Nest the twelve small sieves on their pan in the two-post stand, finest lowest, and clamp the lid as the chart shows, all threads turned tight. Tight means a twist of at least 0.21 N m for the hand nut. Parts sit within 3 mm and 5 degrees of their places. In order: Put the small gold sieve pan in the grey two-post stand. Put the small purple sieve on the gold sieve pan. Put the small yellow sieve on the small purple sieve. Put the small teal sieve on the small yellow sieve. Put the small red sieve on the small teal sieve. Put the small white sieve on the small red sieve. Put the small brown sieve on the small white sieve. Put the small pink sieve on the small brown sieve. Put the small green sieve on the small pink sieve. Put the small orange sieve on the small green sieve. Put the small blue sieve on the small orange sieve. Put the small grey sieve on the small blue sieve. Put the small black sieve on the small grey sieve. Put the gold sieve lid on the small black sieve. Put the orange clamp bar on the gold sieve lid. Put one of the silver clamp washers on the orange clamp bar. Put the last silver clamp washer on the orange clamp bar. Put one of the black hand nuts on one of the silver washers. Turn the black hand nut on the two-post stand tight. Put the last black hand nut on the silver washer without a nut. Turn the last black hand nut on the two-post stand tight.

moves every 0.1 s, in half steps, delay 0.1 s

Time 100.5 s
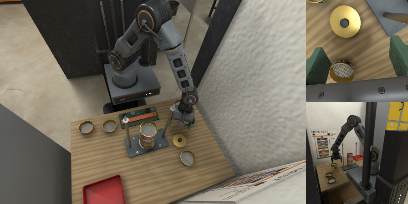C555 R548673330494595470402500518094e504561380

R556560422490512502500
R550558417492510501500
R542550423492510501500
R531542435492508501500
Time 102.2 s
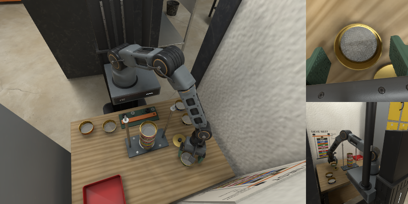C555 R559693295489592463404500529094e520590358

R497534493
R499522496
R500510500
R500502500
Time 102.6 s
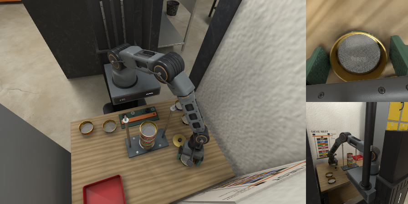C555 R559699294488592463404500529094e520595356

hold
R500500500500500500460
R500500500500500500460
R500500500500500500460
hold
R500498500500500500460
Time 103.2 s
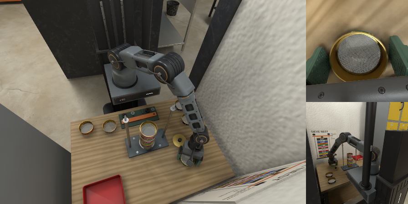C555 R559699294489592463404500529087e521596356

R500498500500500500490
R500500500500500500490
R500500500500500500490
R500494500
R500482500
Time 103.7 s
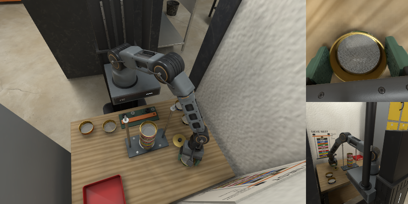C555 R559699294489592463404500529081e521596356

R500464500
R500444500
R500430500
R500428500
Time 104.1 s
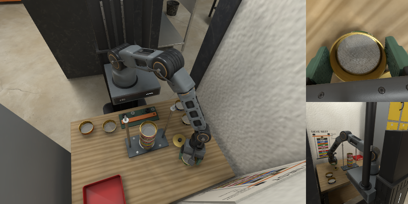C555 R559692294489592463404500529081e519591357

R500444500
R498472501
hold
hold
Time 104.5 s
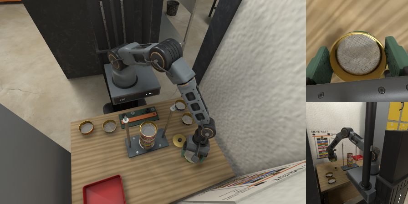C555 R559681294489592463404500529081e516584360

hold
R484480487502494499500
R467458474506488498500
R446436463509482497500
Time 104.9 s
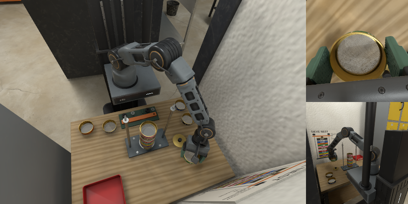C555 R557678292490592463404500526081e515583360

R434432460512478498500
R423430460510476498500
R414436464508474499500
R407442473506474500500
